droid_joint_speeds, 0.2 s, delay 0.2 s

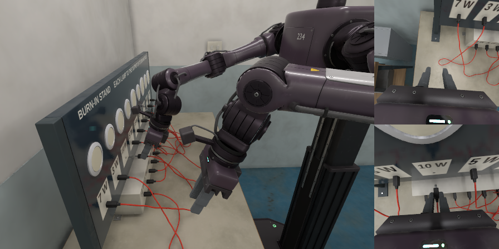R joints 70 -1 -77 55 -68 -44 131, 629 58 188, 45 -1 -89, -1 -100 1, 12. L joints 41 82 -43 121 -71 -21 122, 466 346 258, 41 0 -91, 0 -100 0, 30. Torso joints 849. Base. Camera 495 670 596, -3 -90 -43, -100 3 -1

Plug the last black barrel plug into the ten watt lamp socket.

[0.01, -0.03, 0.01, -0.08, 0.02, 0.01, -0.06, 1.00, 0.00, 0.00, 0.00, -0.01, 0.00, 0.00, -0.01, 0.73, 0.000, 0.000, 0.000, 0.00]
